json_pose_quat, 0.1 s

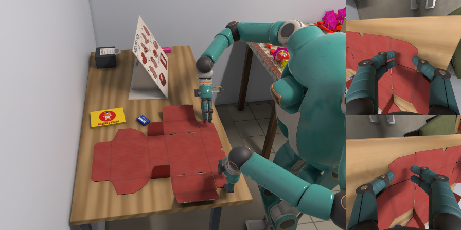R 391 -173 30, 1 45 -89, 1 89 45, 34, tips 0 -28 146, 12 23 146, -12 23 146. L 395 166 29, -1 -45 -89, 1 89 -45, 34, tips 0 28 145, 12 -23 147, -12 -23 147. Base. Camera 674 889 915, -10 -78 -62, -99 13 0
{"right": {"position": [0.391, -0.173, 0.030], "rotation": [0.005, 0.007, 0.972, 0.234], "gripper": 0.034, "thumb": [0.000, -0.028, 0.146], "index": [0.012, 0.023, 0.146], "middle": [-0.012, 0.023, 0.146]}, "left": {"position": [0.395, 0.166, 0.029], "rotation": [0.002, -0.003, -0.973, 0.230], "gripper": 0.034, "thumb": [0.000, 0.028, 0.145], "index": [0.012, -0.023, 0.147], "middle": [-0.012, -0.023, 0.147]}, "base": [0.000, 0.000, 0.000]}

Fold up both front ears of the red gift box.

{"right": {"position": [0.391, -0.166, 0.036], "rotation": [0.003, 0.007, 0.971, 0.240], "gripper": 0.022, "thumb": [0.000, -0.024, 0.146]}, "left": {"position": [0.394, 0.159, 0.034], "rotation": [0.004, -0.004, -0.971, 0.237], "gripper": 0.022, "thumb": [0.000, 0.026, 0.146], "index": [0.012, -0.024, 0.147], "middle": [-0.012, -0.024, 0.147]}}
